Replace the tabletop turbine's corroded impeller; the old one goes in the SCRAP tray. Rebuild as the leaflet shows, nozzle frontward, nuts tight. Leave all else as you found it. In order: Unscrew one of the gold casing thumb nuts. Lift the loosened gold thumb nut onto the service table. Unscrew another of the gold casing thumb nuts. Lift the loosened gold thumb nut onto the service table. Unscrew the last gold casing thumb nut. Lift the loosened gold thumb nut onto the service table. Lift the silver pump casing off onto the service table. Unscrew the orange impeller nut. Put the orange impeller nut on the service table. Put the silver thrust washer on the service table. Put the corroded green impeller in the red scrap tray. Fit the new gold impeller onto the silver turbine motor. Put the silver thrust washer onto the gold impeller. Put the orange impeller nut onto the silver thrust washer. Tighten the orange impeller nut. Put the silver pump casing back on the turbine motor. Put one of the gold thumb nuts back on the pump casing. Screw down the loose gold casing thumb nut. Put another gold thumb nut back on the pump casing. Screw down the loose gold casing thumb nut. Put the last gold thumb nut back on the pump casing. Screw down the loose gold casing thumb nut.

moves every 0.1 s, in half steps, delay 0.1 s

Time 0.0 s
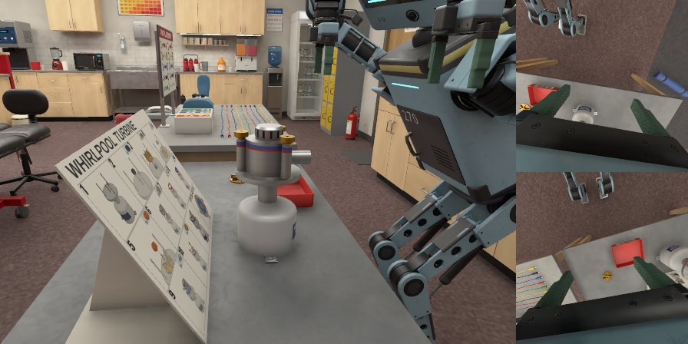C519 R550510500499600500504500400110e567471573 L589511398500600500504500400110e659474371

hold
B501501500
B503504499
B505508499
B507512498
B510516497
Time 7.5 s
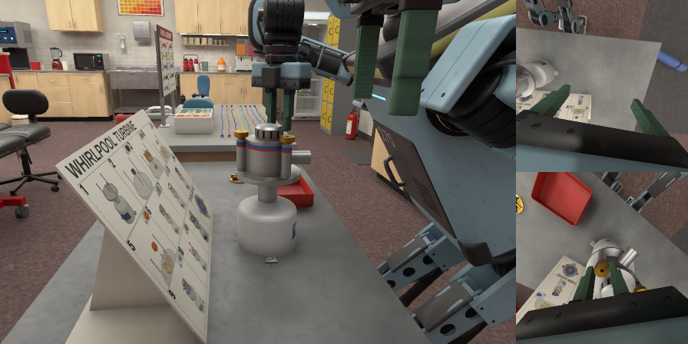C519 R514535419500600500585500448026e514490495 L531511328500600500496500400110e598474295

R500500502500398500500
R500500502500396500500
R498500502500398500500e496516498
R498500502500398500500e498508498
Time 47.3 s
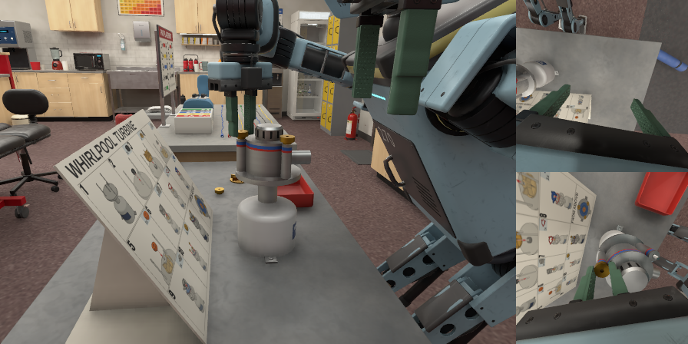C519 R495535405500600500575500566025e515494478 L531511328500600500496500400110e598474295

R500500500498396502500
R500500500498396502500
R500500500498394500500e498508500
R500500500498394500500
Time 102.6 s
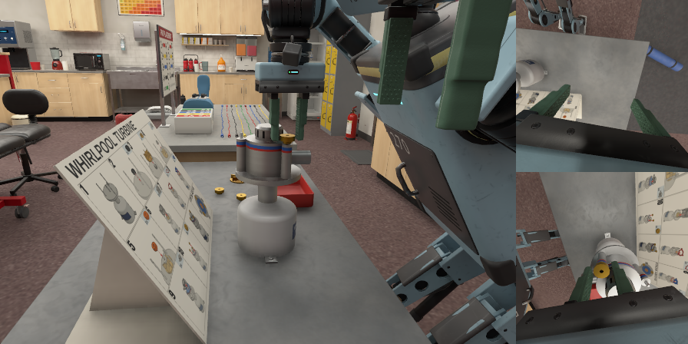C519 R516535395500600500401500483034e531463469 L533511313500600500496500400110e600474280

R500500500500416500500
R498500500500398500500
R498500500500396500500
R498500500498394500500
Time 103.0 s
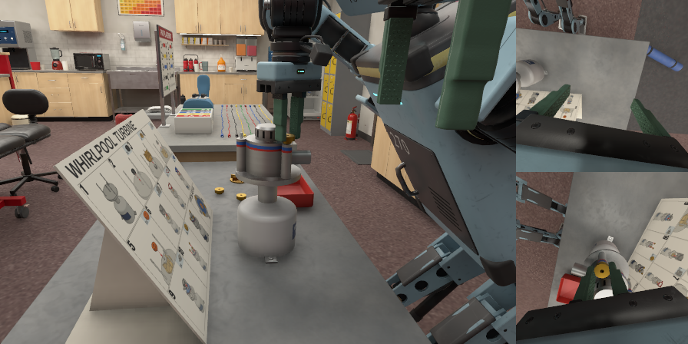C519 R516535395500600500429500430025e526470470 L533511313500600500496500400110e600474280

R498500500498394500500
R498500500498396500500e484528503
R498500500498396500500
R498500500498396500500
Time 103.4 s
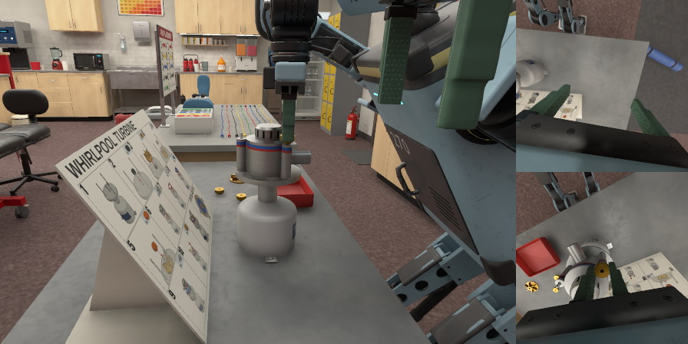C519 R516535396500600500501500400025e522477472 L533510313500600500496500400110e600474280

R498500498498396500500e488528503
R498500498498394500500
R498500498498396500500e492520501
R498500498498396500500e496510502
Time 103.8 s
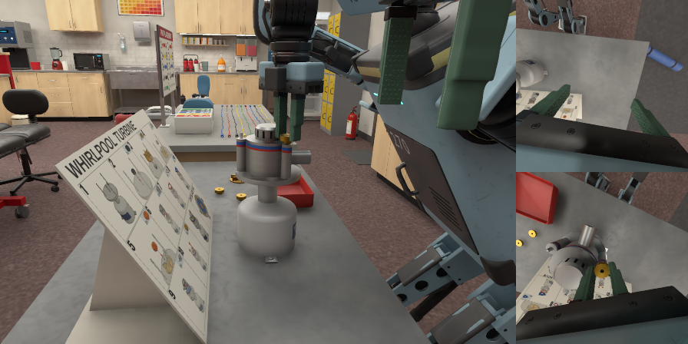C519 R516535396500600501572501431025e519484472 L533511313500600500496500400110e600474280

R498500498496396500500
R500500498496394500500e492522501
R500500498498396500500
R500500498498396500500
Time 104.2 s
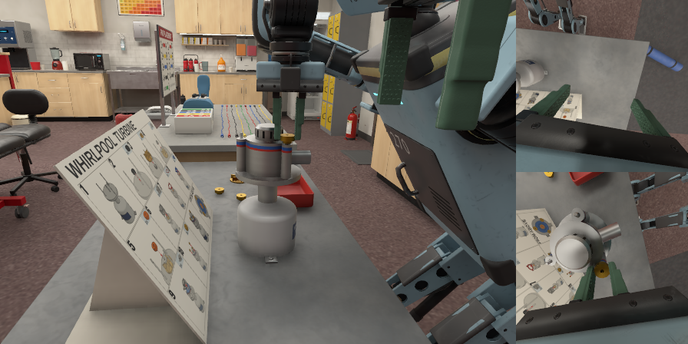C519 R516535396500600500600500502025e517487472 L533511313500600500496500400110e600474280

R500500498498394500500e494518498
R500500498498394500500
R500500498498396500500
R502500498498396500500e494522496
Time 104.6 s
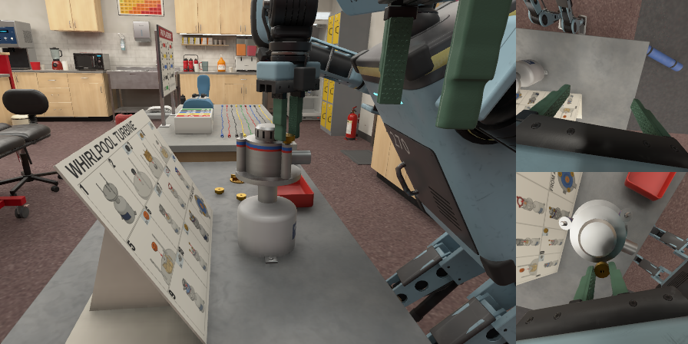C519 R516535396500600500568500573025e516492471 L533511313500600500496500400110e600474280

R502500498498396500500
R502500498498396500500e496516496
R502500498498394500500e500500500
R502498498498396500500e502492504
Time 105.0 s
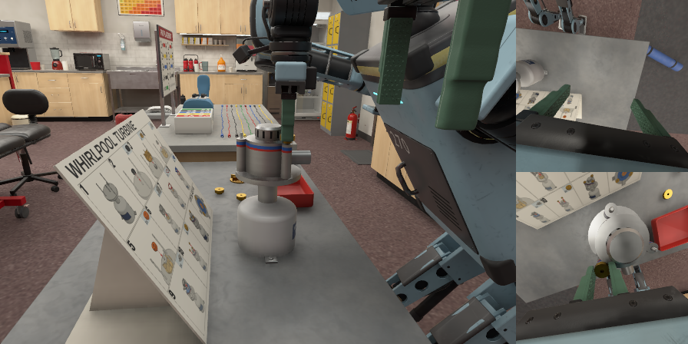C519 R516535396500600501496499600025e515496470 L533511313500600500496500400110e600474280

R502498500498396500500e504484506
R502496500498394500500
R502494500498394500500e498508500
R502492500498396498500
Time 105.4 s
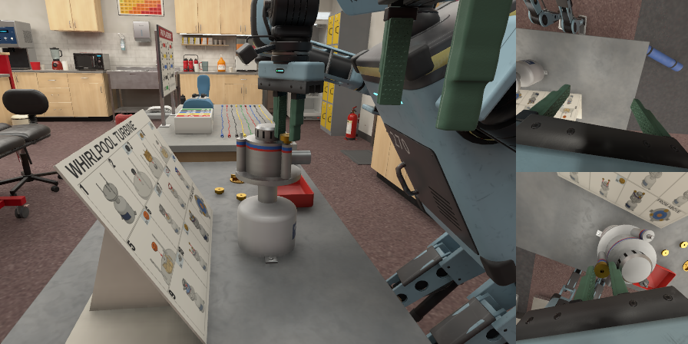C519 R516535395499600501426499567025e515495470 L533511313500600500496500400110e600474280

R502492500498404498500
R502492500498440500500e500502502
R500492500498478500500e502492504
Re500498498
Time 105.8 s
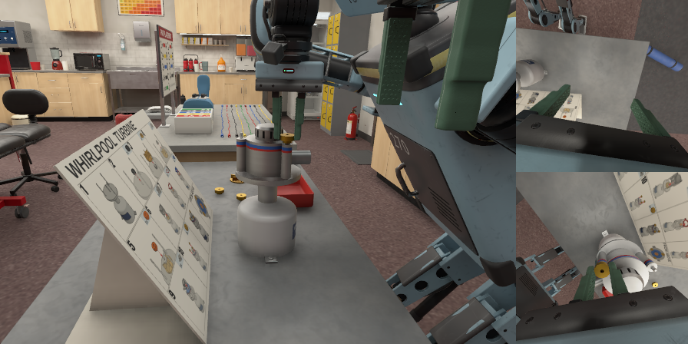C519 R516535395500600500402500518025e515497470 L532511313500600500496500400110e600474280

hold
hold
R500478500500500500510
R500466500500508500500
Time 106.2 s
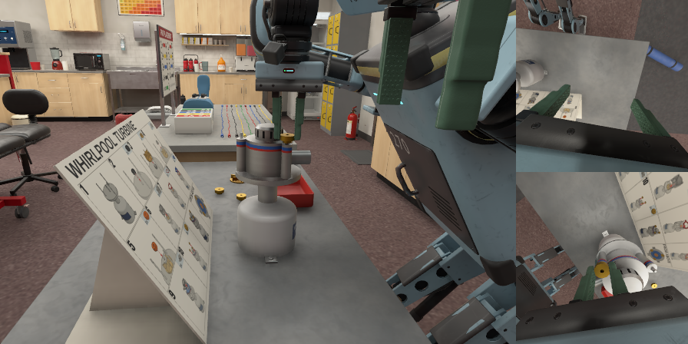C519 R516535395500600500401500517025e515498470 L533511313500600500496500400110e600474280

R502470502500548500500
R502490500500590498500e506476504
R500498500502608498500e508472505
R498500500502612500500
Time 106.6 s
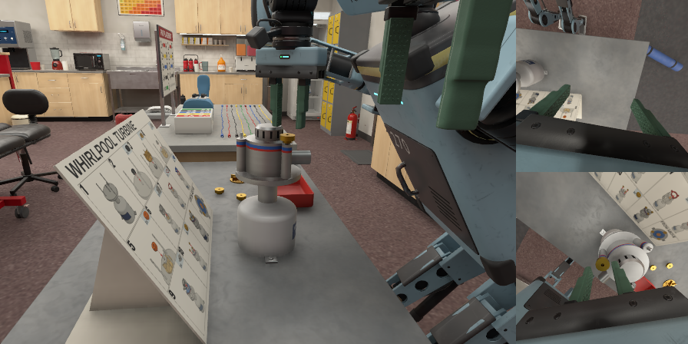C519 R516529395500600500419500558035e516493470 L533511313500600500496500400110e600474280

R500500500500612500500
R500500502500612500500e505480508
R500500500502612500500
R500500500502612498500e510472503
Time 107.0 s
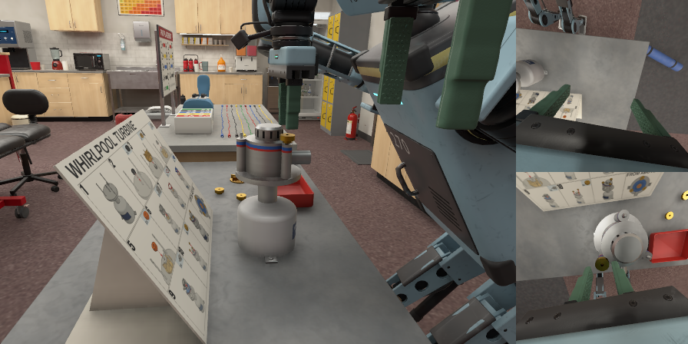C519 R516529396500600500490500600035e517488471 L533510313500600500496500400110e600474280

R500500500500614498500
R500500500500612500500e512470505
R500500500500612500500
R500500500502610500500
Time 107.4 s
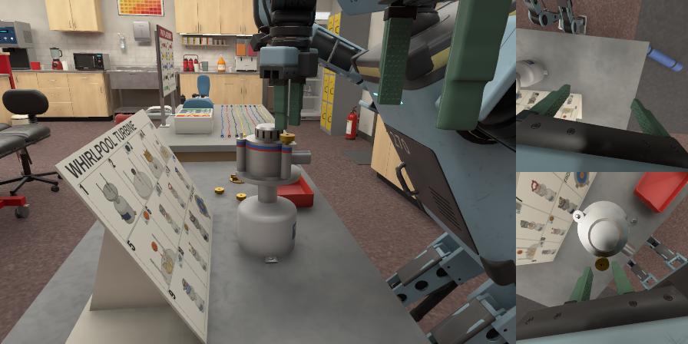C519 R516529395500600500569500573035e519482472 L533511313500600500496500400110e600474280

R500500500502612500500e514470499
R500500500500612500500
R500500500500612500500e518466501
R500500500500612498500
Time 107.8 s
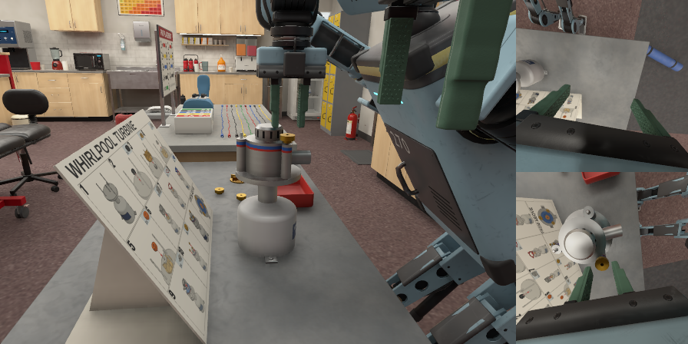C519 R516529396500600500600500497035e522476472 L533511313500600500496500400110e600474280

R500498500500612500500e520468499
R500500500500610500500e524464496
R500500500500612500500
R500500500500612498500e525466492
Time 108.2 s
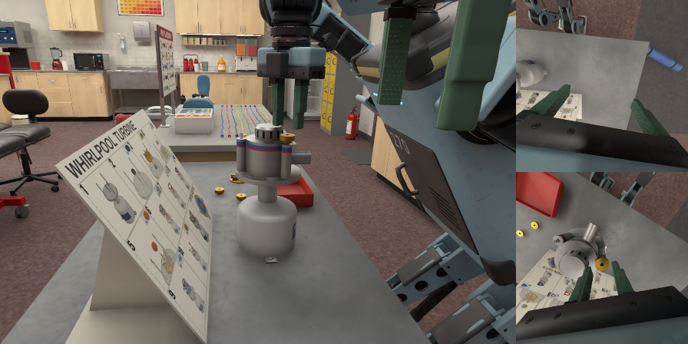C519 R516529396500600500564500423035e527469471 L533511313500600500496500400110e600474280

R500500500500612498500
R500500500500610500500e529466490
R500500500500606500500e516482493
R500500500500600500500e506492496
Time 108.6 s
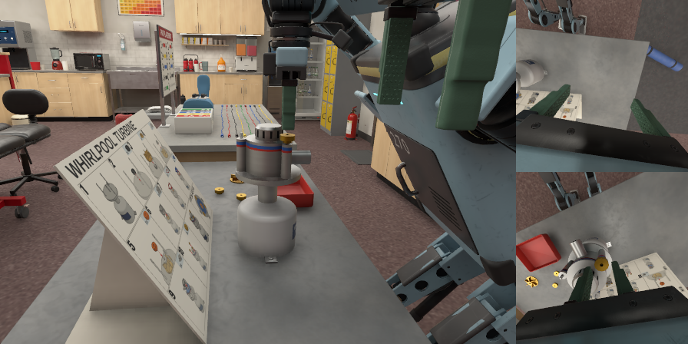C519 R516529396500600500485500401035e533461469 L533511313500600500496500400110e600474280

R500500500500596500500e500498498
R500500500500596500500e496504502
R500504500500598500500e498504500
R500510500500598500500e500502498
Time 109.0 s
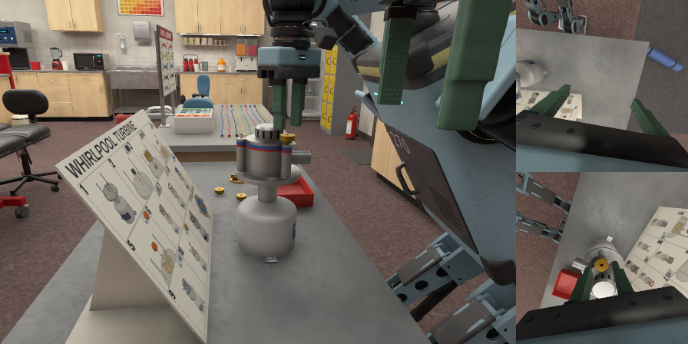C519 R516529395500600500422500437035e533461469 L533511313500600500496500400110e600474280

R500516500500588500500e502498494
R500524500500552498500e494506498
R500524500e484518503
R500516500500502500500e486518503
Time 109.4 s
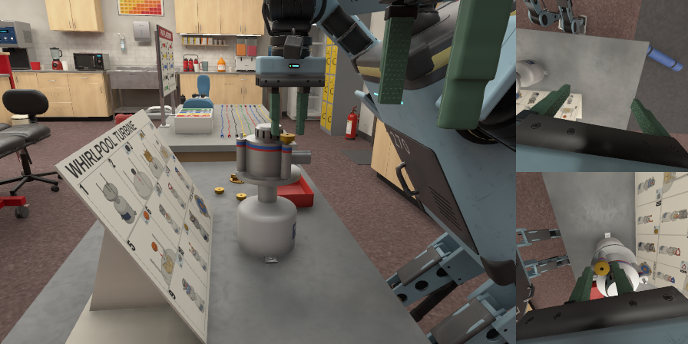C519 R516534395500600500401500484035e533461468 L533511313500600500496500400110e600474280

hold
hold
hold
R500500500500456500481
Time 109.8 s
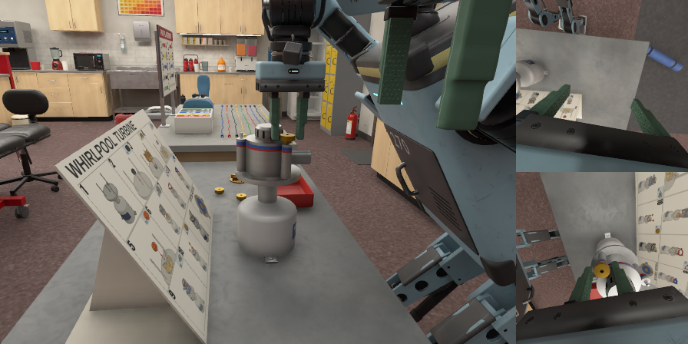C519 R516535395500600500401500484035e531463469 L533511313500600500496500400110e600474280

R500500500500410500500e463548514
R500500500500396500500
R498500502500396500500
R500500500500396500500e480534507
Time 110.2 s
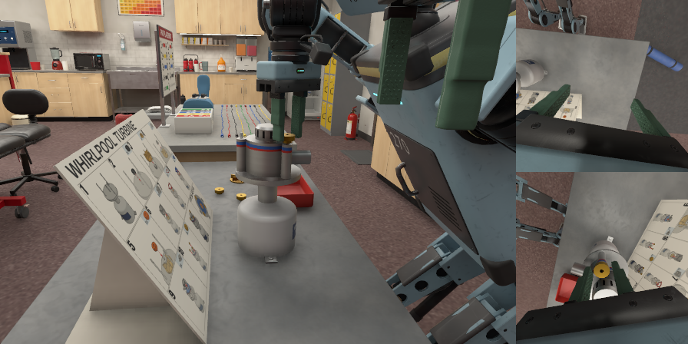C519 R516535395500600500430500429035e525471471 L533511313500600500496500400110e600474280

R500500500498396500500
R500500498498396500500e486526501
R500500498498396500500
R500500498498396500500
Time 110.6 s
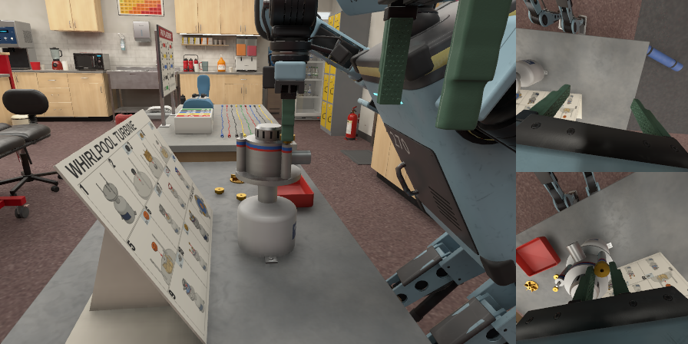C519 R516535396500600500501500400026e521478472 L533511313500600500496500400110e600474280

R500500498498396500500e488528503
R500500500498396500500
R500500500498396500500e494514502
R500500500498394500500e496510502
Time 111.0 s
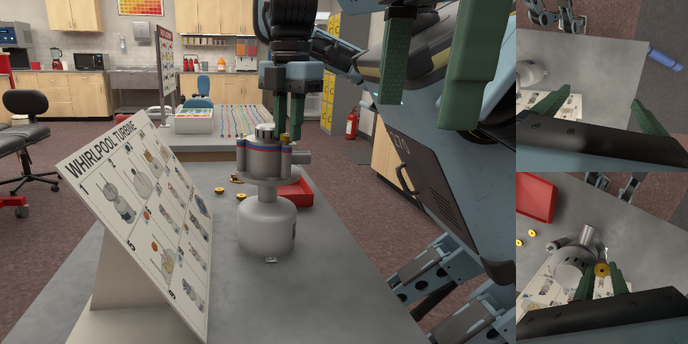C519 R516535396500600501572500430026e519484472 L533511313500600500496500400110e600474280

R500500500498394500500
R500500500498396500500e492522499
R500500500498396500500
R500500500498394500500
